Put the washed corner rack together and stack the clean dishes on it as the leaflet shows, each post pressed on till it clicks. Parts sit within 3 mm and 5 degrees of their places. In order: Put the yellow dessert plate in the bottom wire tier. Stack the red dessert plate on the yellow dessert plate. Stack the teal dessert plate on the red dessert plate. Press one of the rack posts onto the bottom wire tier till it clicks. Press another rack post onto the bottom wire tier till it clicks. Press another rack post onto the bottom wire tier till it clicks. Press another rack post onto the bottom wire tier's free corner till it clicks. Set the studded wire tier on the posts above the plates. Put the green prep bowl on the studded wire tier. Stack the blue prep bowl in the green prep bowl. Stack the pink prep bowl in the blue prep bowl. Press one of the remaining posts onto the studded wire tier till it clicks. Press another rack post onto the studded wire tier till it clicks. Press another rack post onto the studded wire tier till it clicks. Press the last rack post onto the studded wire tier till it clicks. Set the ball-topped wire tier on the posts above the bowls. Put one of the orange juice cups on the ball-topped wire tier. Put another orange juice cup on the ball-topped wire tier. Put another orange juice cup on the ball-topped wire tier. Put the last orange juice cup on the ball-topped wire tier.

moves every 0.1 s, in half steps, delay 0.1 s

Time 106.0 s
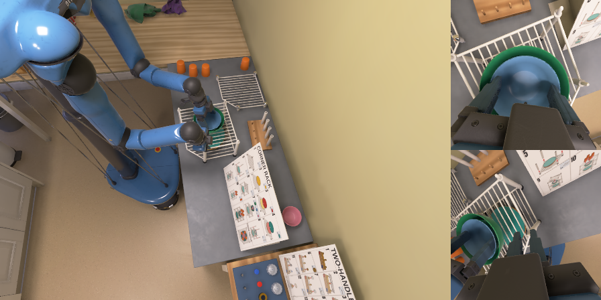C564 R497742374525593526495528404018e410721367 L498751413533594489470500405089e414717460

L498500499500500500490
L500500500500500500490
hold
L500500500500500500490
L500500500500500500493
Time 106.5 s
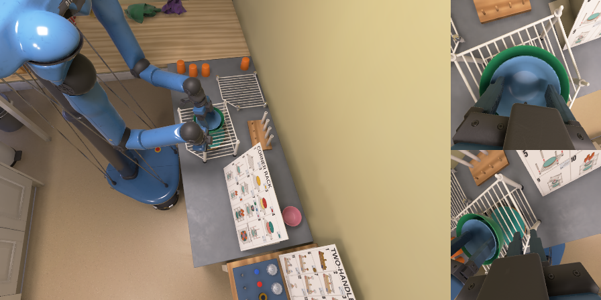C564 R497742374525593526495528404018e410721367 L498752413533594490470500405079e414717460

hold
hold
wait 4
L498498499
hold
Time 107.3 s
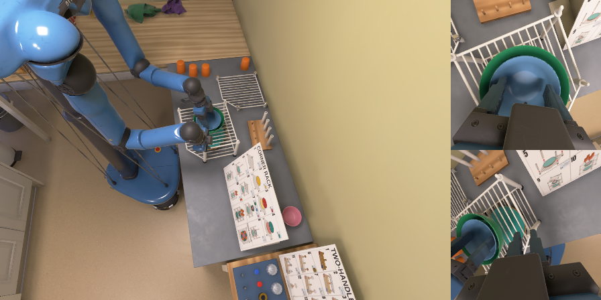C564 R497742374525593526495528404018e410721367 L498752413533594490470500405072e414717460

hold
hold
R507484503496498494523 L500476500
R517464506492498486500 L499454502
R528446510489496479500 L500444513
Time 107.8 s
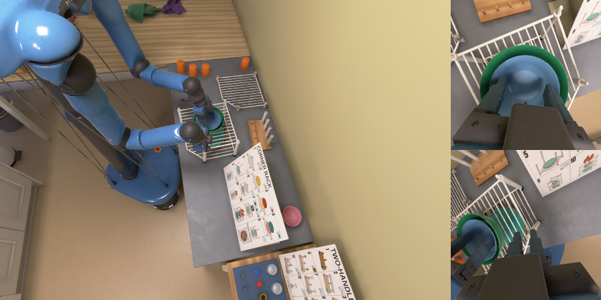C564 R498741375527593525496527404018e410721367 L498749413532594490470500405072e414717460

R536432513484494473500 L498442529
R539424515483492470500 L493450559
R539422515481492470500 L489464581
R539422517481492470500 L490478578
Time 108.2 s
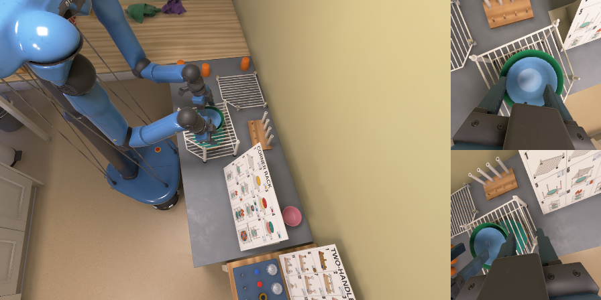C564 R505727377544588517504516401041e414721367 L497737420533594489470500405072e415717461

R537424516485492471500 L494486557
R530440511489494477500 L495494530
R521458506491496484500
R512478502495498492500
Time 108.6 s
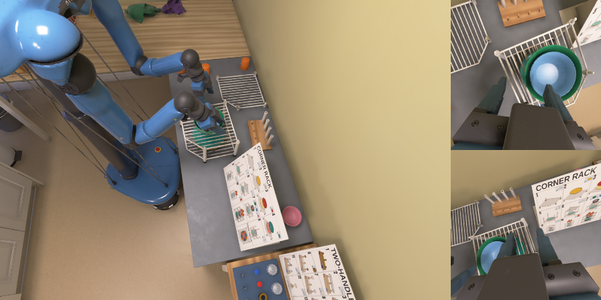C564 R513711381561579509512503401041e420720369 L495734433533594489470499405072e412718466

hold
R499500502501500498500
hold
hold
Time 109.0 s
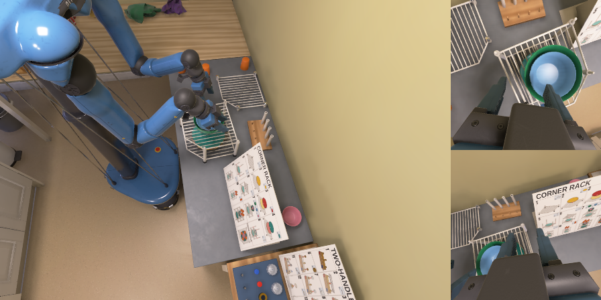C564 R515708381564577508513500401041e421720369 L495734432532594490470500405072e412718466

hold
B500497501
B500492502
B500487502
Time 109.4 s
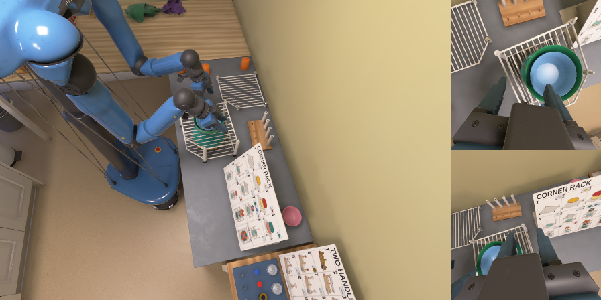C564 R515708381564576508513500401041e421720369 L495734433533594489470500405072e412718465

B499481503
B499476505
B500471506
R500500496 B500466507
